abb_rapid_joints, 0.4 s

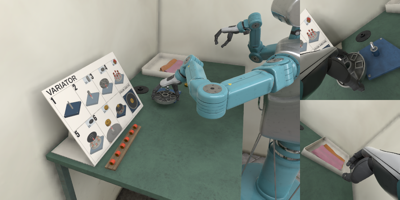R joints 72 30 -26 135 36 -112 42, 534 -170 204, 34 5 -94, 93 15 35, 24, tips 15 27 124, 21 66 125, 4 66 125. L joints 84 74 -69 126 48 -83 85, 530 347 46, 6 -8 -99, -86 -50 -1, 96, tips 18 5 125, 22 -119 118, 2 -116 126. Torso joints 160. Base. Camera -22 1084 565, 58 -64 -50, -74 -67 0
T_ROB_R: MoveAbsJ [72.1,30.0,-25.7,135.4,35.8,-112.0,41.5], vmax, fine, tool0;
T_ROB_R: g_MoveTo 24.4;
T_ROB_R: Set_thumb [14.9,26.9,124.2];
T_ROB_R: Set_index [21.0,66.4,125.0];
T_ROB_R: Set_middle [4.2,66.3,125.1];
T_ROB_L: MoveAbsJ [83.7,73.6,-69.3,126.1,47.9,-82.7,84.8], vmax, fine, tool0;
T_ROB_L: g_MoveTo 96.0;
T_ROB_L: Set_thumb [17.5,5.2,124.9];
T_ROB_L: Set_index [22.2,-119.3,117.6];
T_ROB_L: Set_middle [1.6,-115.8,125.6];
Set_torso [160.4];
Set_base [0.0,0.0,0.0];

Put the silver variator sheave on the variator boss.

T_ROB_R: MoveAbsJ [72.0,30.0,-25.7,135.5,35.8,-112.0,41.5], vmax, fine, tool0;
T_ROB_R: Set_thumb [15.1,27.2,124.5];
T_ROB_R: Set_middle [4.3,65.5,125.3];
T_ROB_L: MoveAbsJ [84.5,72.4,-69.2,126.4,47.0,-85.6,85.7], vmax, fine, tool0;
T_ROB_L: g_MoveTo 92.8;
T_ROB_L: Set_thumb [17.0,-6.2,126.9];
T_ROB_L: Set_index [21.8,-115.5,119.5];
T_ROB_L: Set_middle [2.2,-105.6,128.3];
